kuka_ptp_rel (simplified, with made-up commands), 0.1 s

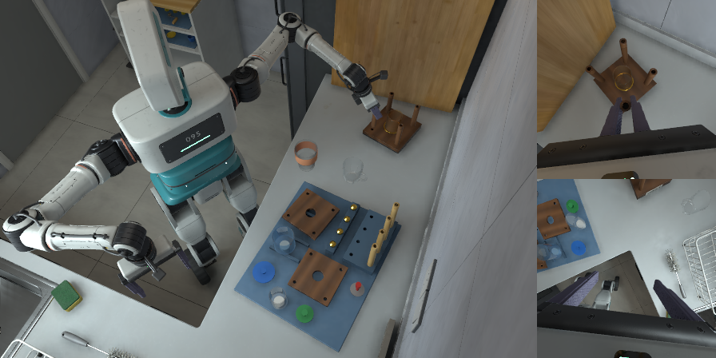R joints 120 55 -102 104 110 -99 49, 429 -272 1095, 0 0 -100, 0 -100 0, 128. L joints 92 122 -102 113 -118 71 -111, 224 681 912, 13 40 -91, 95 -30 0, 19. Torso joints 381. Base. Camera 981 -167 2198, -49 23 -84, 55 83 -10

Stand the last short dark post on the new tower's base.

R: PTP_REL {A1 0.32, A2 0.08, A3 -0.78, A4 0.26, A5 0.02, A6 0.57, A7 -0.05}
L: PTP_REL {A1 1.14, A2 0.19, A3 -2.49, A4 -1.06, A5 -1.06, A6 -1.39, A7 0.48}
L: GRIP(0.0)
SET_torso({t1 2.4})
